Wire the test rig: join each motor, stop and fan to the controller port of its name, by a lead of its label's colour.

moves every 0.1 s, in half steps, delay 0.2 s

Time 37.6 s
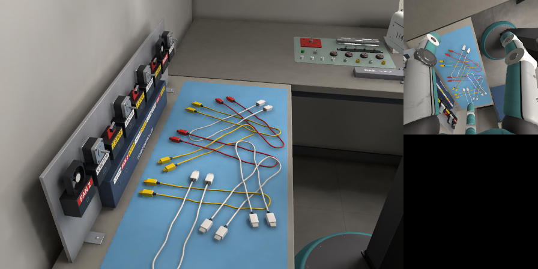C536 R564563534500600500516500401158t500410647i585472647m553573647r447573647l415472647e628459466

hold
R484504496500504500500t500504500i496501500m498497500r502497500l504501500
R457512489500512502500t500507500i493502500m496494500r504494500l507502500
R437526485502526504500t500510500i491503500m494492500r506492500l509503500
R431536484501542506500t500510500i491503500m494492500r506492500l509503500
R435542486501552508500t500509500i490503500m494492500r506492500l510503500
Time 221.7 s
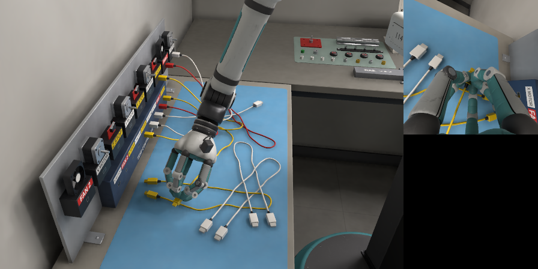C536 R488657406467567434426525562005t500491642i508497641m505507642r497513644l489490644e556523450

R502528482
R505524509
R508518519
R508514519
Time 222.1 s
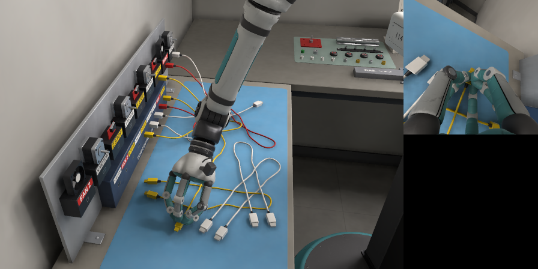C536 R489664397472566430420524555005t500491642i508497641m505507642r497513644l489491644e554531445

R505508513
Rl523515481
R504502502
hold
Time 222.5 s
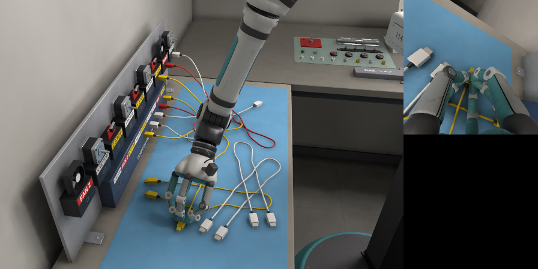C536 R490666399471565430420524555005t500491642i508497642m506507642r497513644l489490644e554534446

R504502502500498500500
Rt500512492i482506486m488484485r511479483l522512483
Rt500502497i494502494m495494493r504489491l511508491
Rt500488503i511497503m506509502r493504500l493501500
Rt500481504i519494505m511516505r488511503l485498503
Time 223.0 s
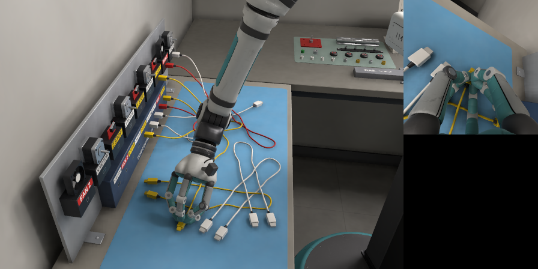C536 R490666399472566430420525555005t500491642i508497642m506507642r497513644l489490644e554534446

Rr487512503l483498503
Rr485513504l482499504
Rr484513505l481499504
Rm501502500r483514505l480499505
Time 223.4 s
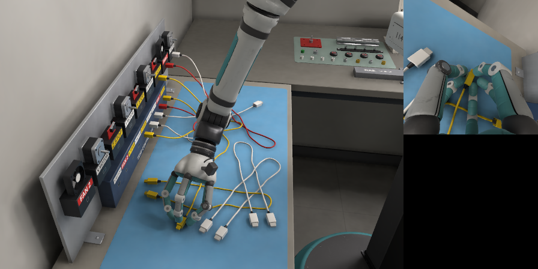C536 R490666399472565430420524555029t500474646i523492645m514519646r494516643l485489643e554534446

Rr482514506l479500505
Rr481515506l478500505
R507510509r480515506l477501505
R507510509r480516506l476501505
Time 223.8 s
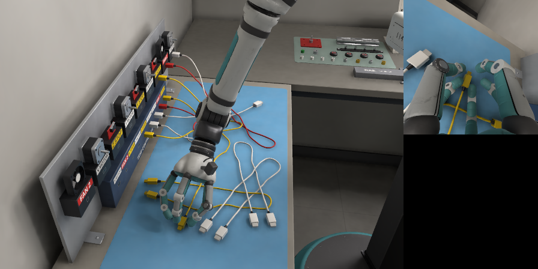C536 R489665398472565430420524555036t500471646i527491646m517523647r490518643l480490644e554533446

R507510509r480516505l477501505
R509508511r481516505l478502505
R509506511r481516504l478502504
R509504509r482515504l480502504
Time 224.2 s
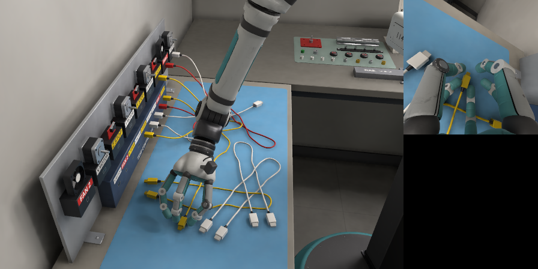C536 R489664398472565430420524555039t500471646i527491646m517523646r485521645l474490645e554533446

R507498507r483514504
R507492507r485512504
R505484507l486501503
R505478507r490507502l490500502
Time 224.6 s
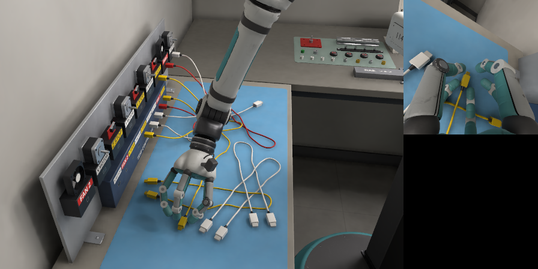C536 R490662399472565430420524555046t500471646i527491646m517523646r478528648l466492648e554530446

R504476504r495503501l496501501
Rr504497499l510499498
Rr512491497l515499497
Rr513490497l514499497
